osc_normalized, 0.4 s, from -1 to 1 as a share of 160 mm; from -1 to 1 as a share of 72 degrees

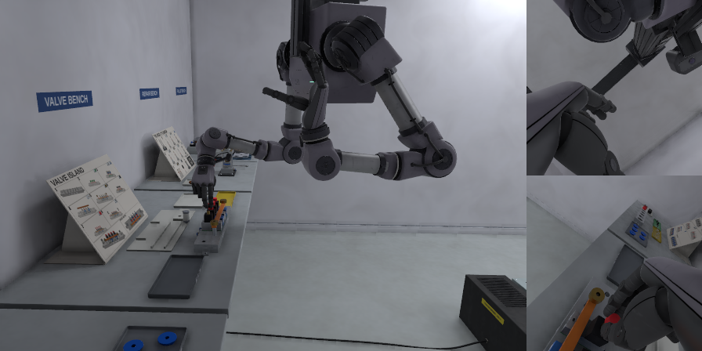R 353 -191 128, -4 3 -100, 30 96 1, 9, tips 15 35 124, 21 56 125, 5 60 125, -12 43 56, -28 40 51. L 244 277 573, 76 -17 62, 61 -13 -78, 96, tips 15 12 123, 26 -105 124, 5 -106 125, -16 -106 122, -40 -102 103. Base. Camera 519 1078 545, -27 -93 -24, -96 27 1

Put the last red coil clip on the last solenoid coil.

[-0.002, 0.002, -0.031, -0.020, -0.020, 0.000, 1.00, 0.000, 0.000, 0.000, 0.000, 0.000, 0.000, 0.000, 0.000, 0.000, 0.000, 0.000, 0.000, 0.000, 0.000, 0.000, 0.000, 0.000, 0.000, 0.000, 0.000, 0.000, -1.00, 0.000, 0.000, 0.000, 0.000, 0.000, 0.000, 0.000, 0.000, 0.000, 0.000, 0.000, 0.000, 0.000, 0.000, 0.000, 0.000, 0.000, 0.000]
